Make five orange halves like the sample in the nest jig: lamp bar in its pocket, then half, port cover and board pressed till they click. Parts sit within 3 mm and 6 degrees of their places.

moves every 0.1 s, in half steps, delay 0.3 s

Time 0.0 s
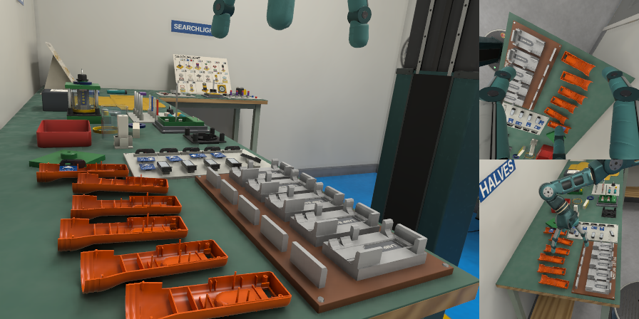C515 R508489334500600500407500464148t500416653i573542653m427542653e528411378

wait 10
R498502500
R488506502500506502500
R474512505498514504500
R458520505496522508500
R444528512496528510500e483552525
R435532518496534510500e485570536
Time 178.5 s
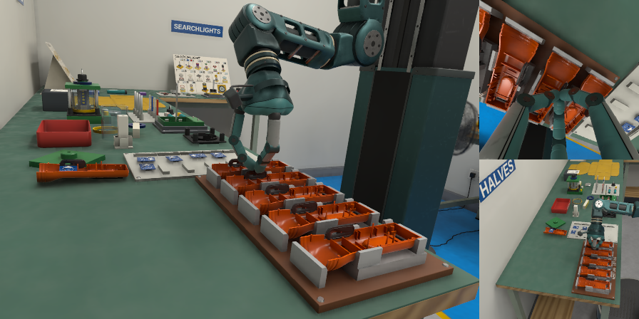C515 R508541393500600500457500590000t500493651i508505650m492504650e558484441

hold
hold
hold
hold
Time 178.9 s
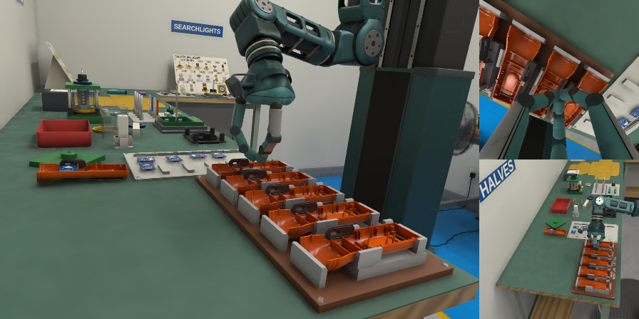C515 R508537393500600500457500590000t500493651i508505650m492504650e558483441

R502490500e500488500
R502472500e500472500
R500460500e500460500
R500458500e500458500
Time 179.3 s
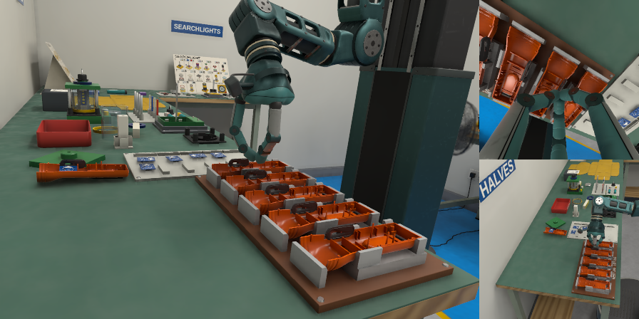C515 R508537393500600500457500590000t500493651i508505650m492504650e558483441

R500466500e500462500
R500482500e500478500
hold
hold
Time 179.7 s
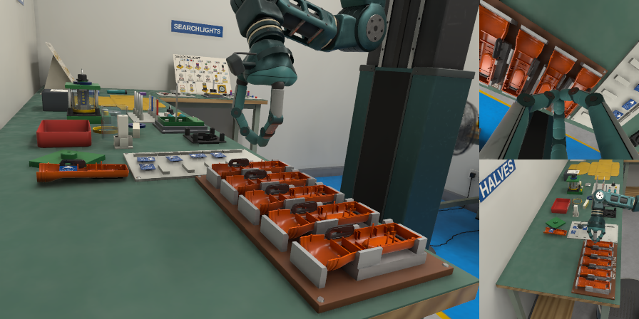C515 R508528393500600500457500590000t500493651i508505650m492504650e558476441

hold
hold
R493504520t500496495i509505491m491505492
R483510545500500502500t500481488i519511487m480511488
R472516575502498504500t500477488
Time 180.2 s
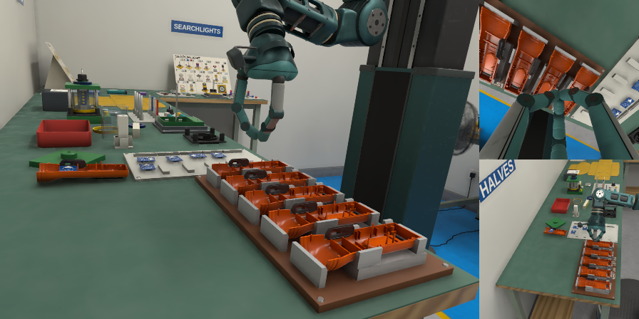C515 R508527393500600500457500590000t500493651i508505650m492504650e558473441

R465520597502498504500t500480492m487508494
R462522609502498504500i506503498
R458524613504498506500
R458522611506498510500
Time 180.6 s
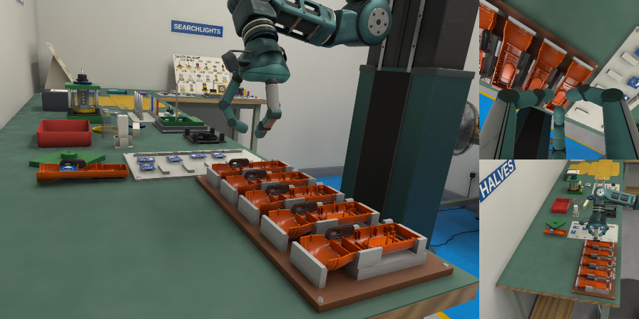C515 R505529402499600500456499590031t500478641i521512638m478512639e560473440

R460520613506496514500t500500499
R460520611509496516500t500501499
R461522605509498516500t500501499
R471526579506500508500
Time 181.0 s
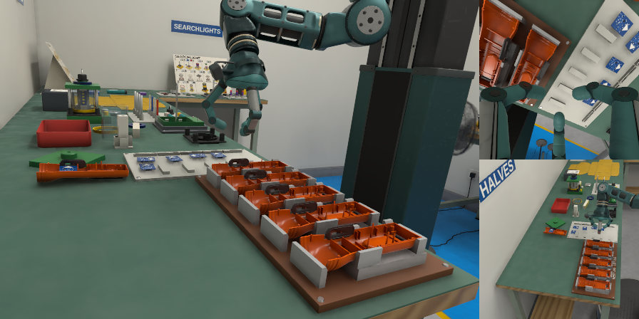C515 R496534426494600501455496589046t500468638i527516637m473516637e558474436

R482532549502500496500
R489532522500498490500
R494524508500500490500
R498512502500500494500
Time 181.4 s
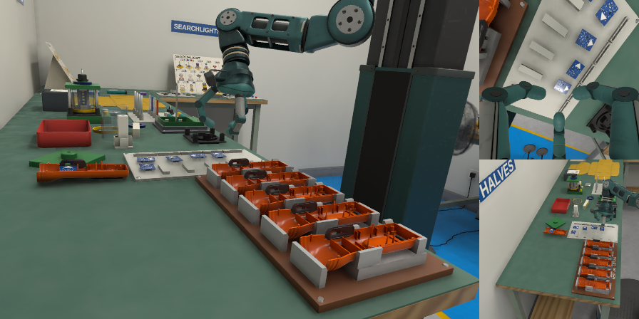C515 R489538447485599504455489588046t500469637i527516637m473516637e551474436

hold
R500500500
hold
R500504500500500498500t500501500i497499500m502499500
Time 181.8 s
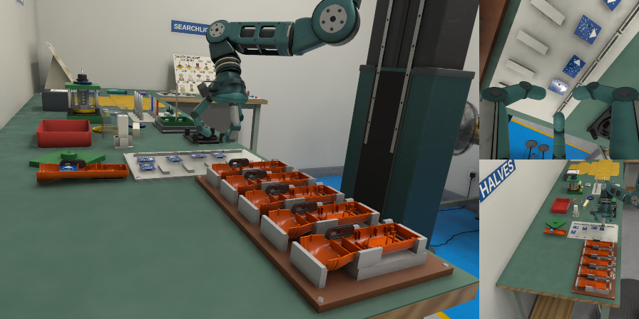C515 R488544450491600504454493588046t500469637i527516637m473516637e545474439

R498524500498500492500t500500499i498499499m502499499
R498544498496502488500t500502499i496497498m505497498
R498546498494502488500t500502500i499499500m501499500
R500536500496500492500t500503499i498499499m502499499
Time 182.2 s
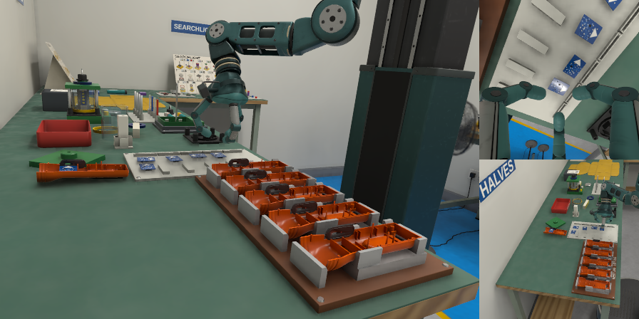C515 R488544450492600504453493588045t500469637i527515637m473515637e544474439

R500524500t500501500i501500501m499501501
R500514500
R500506500500500500500
hold
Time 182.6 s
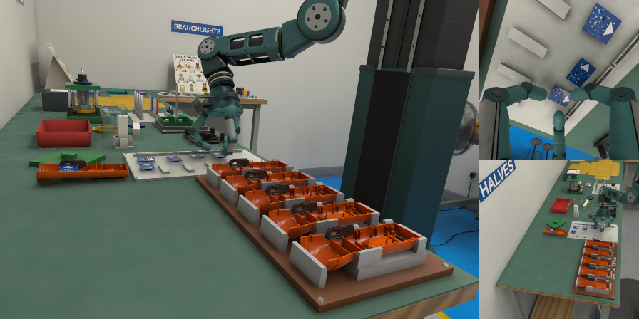C515 R487553450500600500454500589039t500471636i524514636m476514636e537473442

hold
R500500500t500503500i498499500m502499500
Rt500505500i496498500m504498500
hold
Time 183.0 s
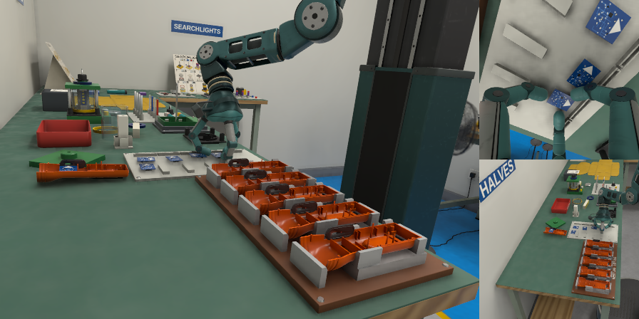C515 R488555450500600500454500589040t500472636i524514636m475514636e536473442

Rt500503500i496498500m504498500
Rt500503500i496498500m504498500
hold
Rt500498500i499499499m501499499
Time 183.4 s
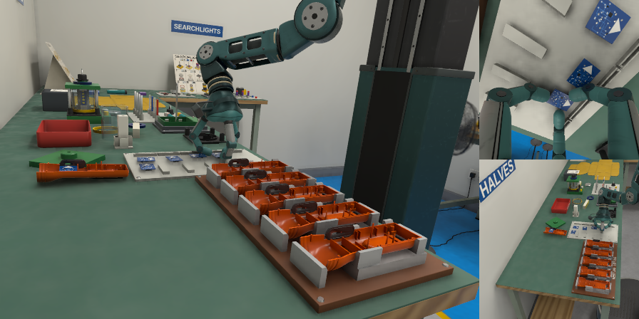C515 R487555450500600500454500589033t500476636i522512636m478513636e536473442

Rt500500499i496498498m504498498
R500500500i496497497m505497497
R500484500502500508500
R502466498507500516500
R504446498509500518500
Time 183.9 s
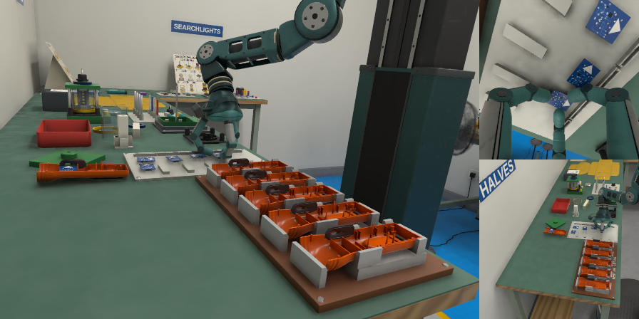C515 R487555450500600500454500589030t500477636i520512636m480512637e536473442

R504432494507500516500
R511436468500502510500
R518450435494502502500
R523476407488500486500
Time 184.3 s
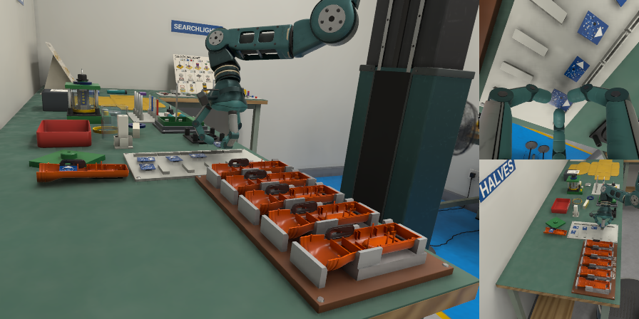C515 R488546449490599505454491588029t500478635i520512636m480512637e544474439

R527500393485500474500
R526508387485502476500
R528506387487502482500
R531504395492502490500
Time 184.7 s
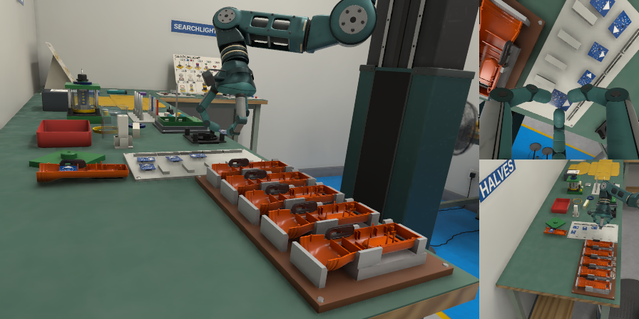C515 R492537434493600500455497589029t500478635i520512636m480512637e552474436

R527504407492502496500
R518506435494502498500
R511508462496502498500
R503508484
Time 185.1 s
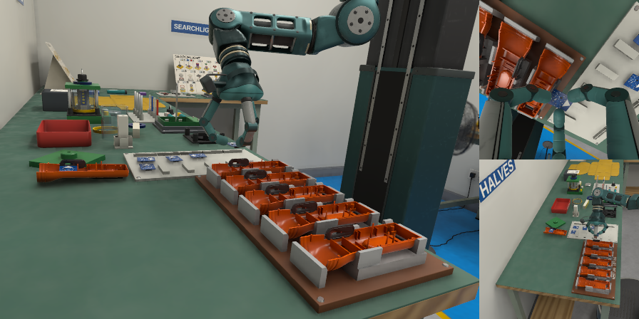C515 R497539414504600494456507589029t500478635i520512636m480512637e553474437

hold
R500500500498500500500
hold
R500502500
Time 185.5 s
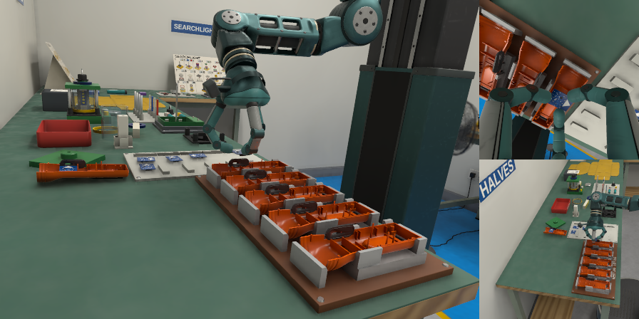C515 R500540404505600492457510590029t500478635i520512636m480512637e554474437

R498512500
R498524500
R500526500500498500500
R500522502
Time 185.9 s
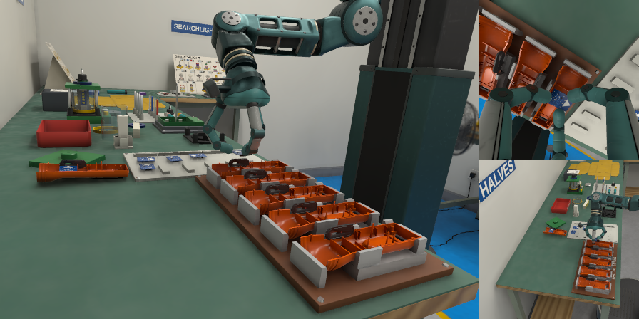C515 R500540404505599491457511590029t500478635i520512636m480512637e554474437

R502514502
R506508504
R506508502
R502508500
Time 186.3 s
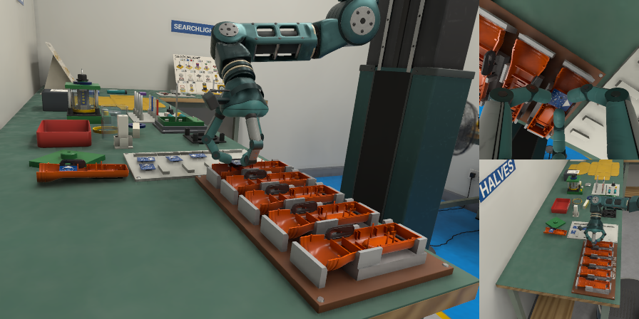C515 R500545404505599491456511589029t500478635i520512636m480512637e553474437

R500506500
hold
hold
Ri496498498m503498498
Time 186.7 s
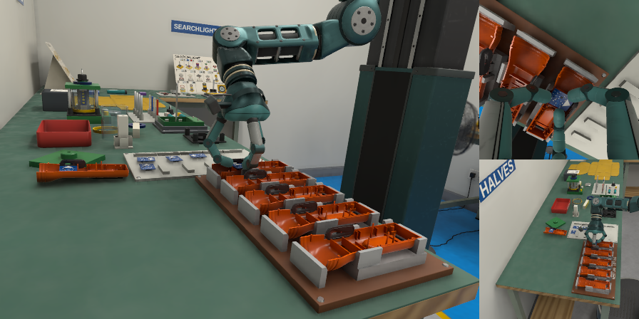C515 R501547404505599491456511589029t500478635i520512637m480511636e553474437

Ri499499500m501499500
Rt500499500i501500500m499500500
Rt500498500i501501500m499501500
Rt500497500i502501500m498501500
Ri502501500m497501500
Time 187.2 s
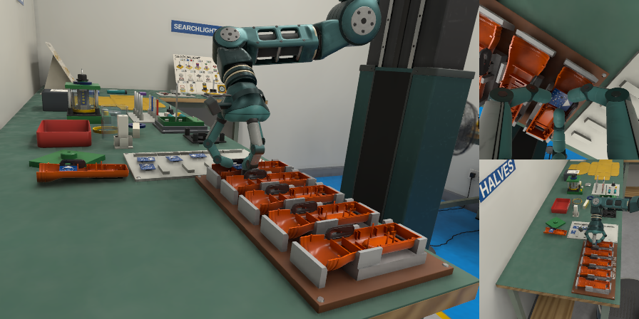C515 R501547404505599491456510589029t500478635i521512637m480511636e553474437

hold
hold
R500496500m498501501
R498478500m498501501
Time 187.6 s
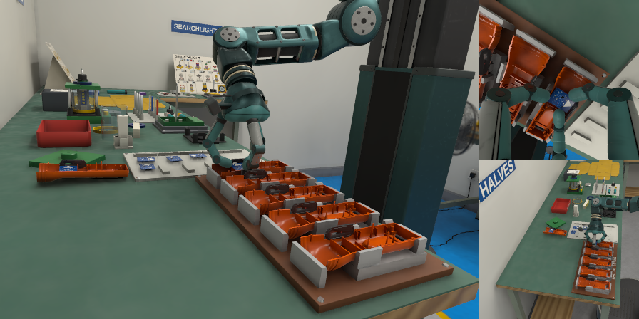C515 R501547404505599491456510589033t500475635i522513637m479512636e553474437

R494462506
R469460527502498502500
R438470550504496502500t500499501
R412484567506494504500
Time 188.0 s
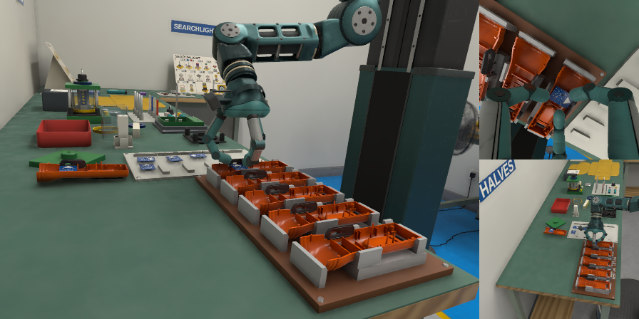C515 R501545404505599491456510589035t500475635i523513637m478513636e553474437

R400496575508494504500
R397500579508494504500
R401500579508494504500
R414506569508496504500
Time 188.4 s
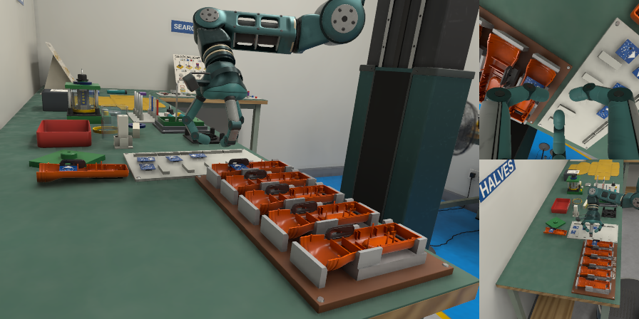C515 R487539416502600494453507588036t500474636i523513637m477513637e545474436

R432514554506496502500
R461522531
R484524511
R498516500502500502500
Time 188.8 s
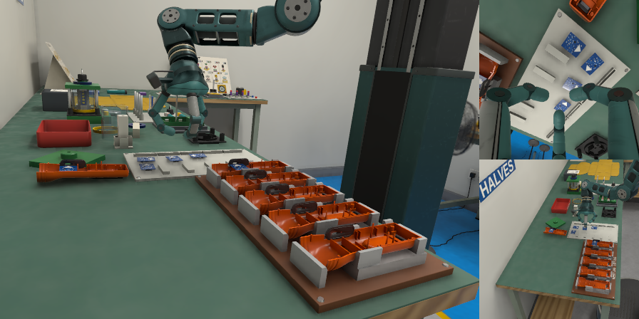C515 R467540432501600499450501587036t500474636i523513637m477513637e524470439

hold
hold
hold
R500524500t500498501i502501500m498501500
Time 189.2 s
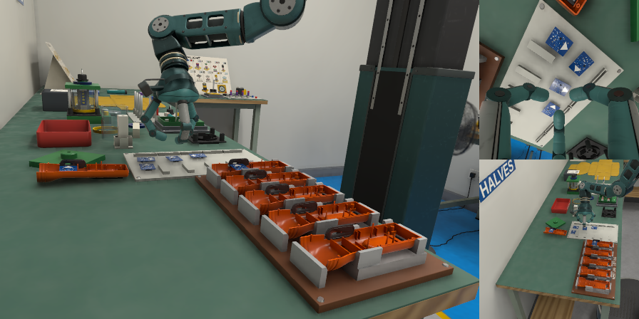C515 R463544434500600500449501586036t500474636i523513637m477513637e517467441

R500546500
R500548500t500498500
R500536498
R500524498
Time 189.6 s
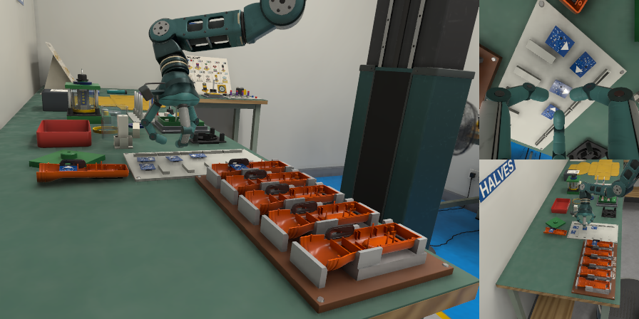C515 R463547434500600500449500586038t500473637i524514637m476514637e516467441

R500516500
hold
hold
hold
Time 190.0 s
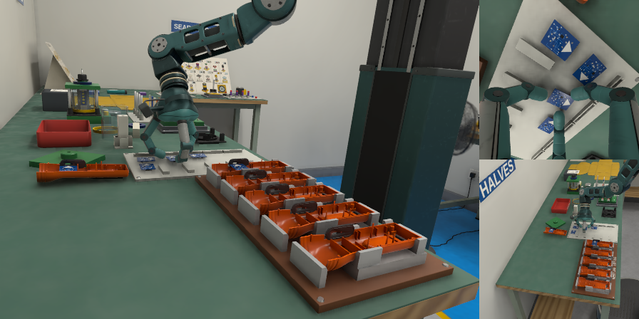C515 R463554434500600500449500586041t500471636i525514637m475514637e512465442

Rt500506500i495497499m505497499
hold
Rm505497500
Rt500503500i496498500m504498500
Ri500500501m499500500
Rt500498499i499499499m501499499
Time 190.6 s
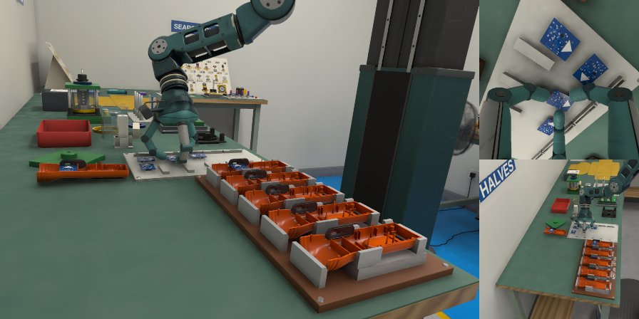C515 R463555434500600500449500586033t500476636i522513636m478512636e511465442

Rt500500498i496498497m504498497
Rm505497498
R500490500
R500472500
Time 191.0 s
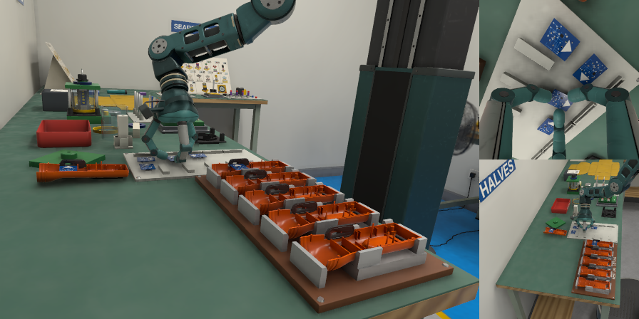C515 R463555434500600500449500586029t500478636i520512637m480512636e511465442

R502450498
R504428496
R521430477500502498500
R552456446498504498500
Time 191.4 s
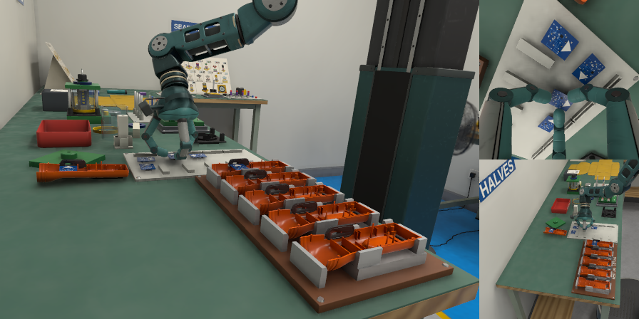C515 R463553434500600500449500586029t500478635i520512636m480511636e513466441

R575482422496504498500
R583496413494504496500
R585500411494504496500
R585500413494504496500
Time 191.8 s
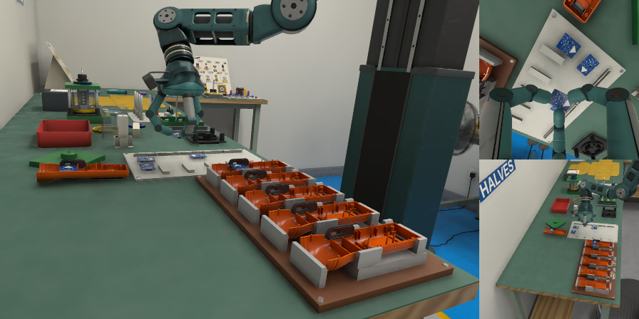C515 R468539429500600499451501587029t500478634i520512636m480511637e524470439

R583500415494504498500
R581500415494504498500
R579502417494504496500
R572502424494504496500
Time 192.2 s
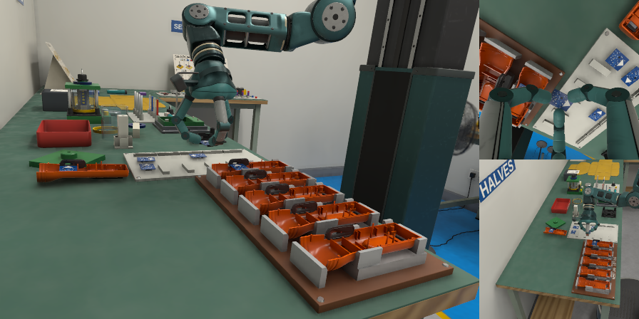C515 R486539410502600496453505588029t500478634i520512636m480511637e542474436

R556504440494504498500
R537506463
R517508481
hold
